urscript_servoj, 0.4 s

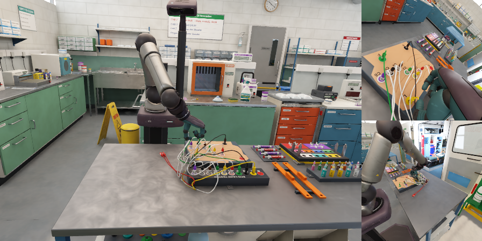R joints 13 37 29 96 28 57 -109, 475 192 126, -3 6 -100, -24 97 6, 11, tips 17 28 107, 17 66 108, 6 43 74, -10 40 66, -22 39 59. Torso joints 700. Base. Camera 1384 43 506, -95 9 -30, 7 100 5
servoj([0.2190, 0.6403, 0.5134, 1.6671, 0.4934, 0.9937, -1.8956])
rq_move(225)
set_thumb([0.017, 0.028, 0.107])
set_index([0.017, 0.066, 0.108])
set_middle([0.006, 0.043, 0.074])
set_ring([-0.010, 0.040, 0.066])
set_little([-0.022, 0.039, 0.059])
set_torso([0.700])
set_base([0.000, 0.000, 0.0000])

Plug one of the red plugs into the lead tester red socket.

servoj([0.1575, 0.8239, 0.4323, 1.4631, 0.1813, 1.5022, -1.9367])
rq_move(223)
set_thumb([0.017, 0.027, 0.107])
set_little([-0.020, 0.039, 0.059])
set_base([0.000, 0.000, -0.0003])
